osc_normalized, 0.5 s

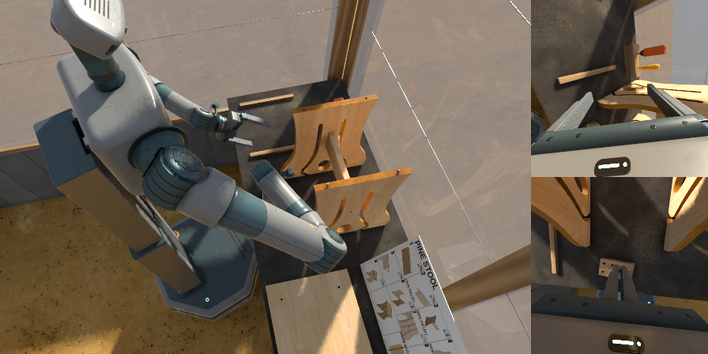R 377 -136 851, 20 7 -98, -43 -89 -15, 6. L 450 111 913, 74 -27 -61, 58 -21 79, 128. Base. Camera 79 -661 2099, 22 43 -88, 85 -52 -5

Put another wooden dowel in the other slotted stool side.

[0.497, 0.022, 0.626, 0.103, -0.515, 0.026, 1.00, 0.000, 0.000, 0.000, 0.000, 0.000, 0.000, -1.00, 0.000, 0.000, 0.000]
